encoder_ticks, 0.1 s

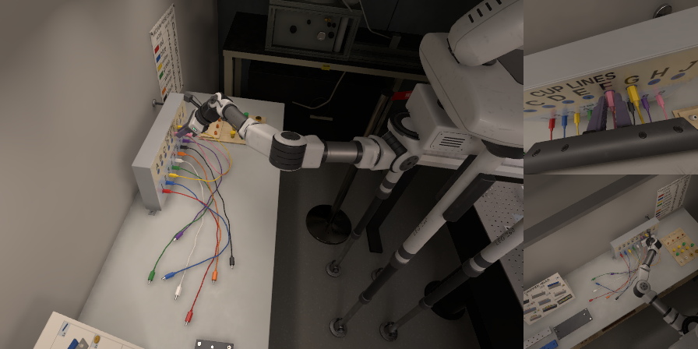R joints -23 98 104 81 124 56 -73, 972 -163 974, 72 -1 -70, -2 -100 0, 15. Torso joints 678. Base. Camera 645 717 1760, 0 -67 -74, -99 -9 9
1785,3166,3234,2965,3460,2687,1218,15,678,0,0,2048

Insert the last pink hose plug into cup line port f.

1784,3166,3233,2967,3457,2690,1219,30,678,0,0,2048
